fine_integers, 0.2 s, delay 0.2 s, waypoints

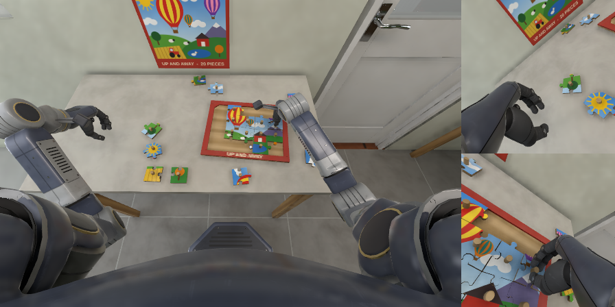R 565 -188 38, 1 -1 -100, 98 -21 1, 6, tips 15 36 124, 23 57 125, 6 57 125, -10 41 61, -22 40 55. L 444 426 136, 0 0 -100, -100 0 0, 26, tips 15 -26 124, 24 -68 125, 6 -67 125, -10 -40 66, -21 -40 59. Base. Head 0 62. Camera 98 1 636, 47 0 -88, 0 -100 0
56483,-18780,3774,24394,19648,-12,645,1542,3582,12360,2333,5735,12471,648,5719,12460,-1033,4078,6051,-2169,4014,5527,44409,42609,13606,22152,-22234,6,2629,1457,-2635,12405,2384,-6778,12547,617,-6749,12507,-1008,-3991,6612,-2108,-3955,5945,0,0,0,7,10816

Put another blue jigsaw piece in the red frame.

56575,-18757,3166,24444,19584,-9,365,1539,3698,12391,2400,5622,12519,640,5620,12500,-955,4113,6117,-2133,4013,5533,44488,42616,13563,22146,-22284,-26,2557,1479,-2711,12408,2383,-6813,12546,613,-6715,12506,-1016,-3982,6596,-2076,-3958,5962,36,-2,-1,9,10812
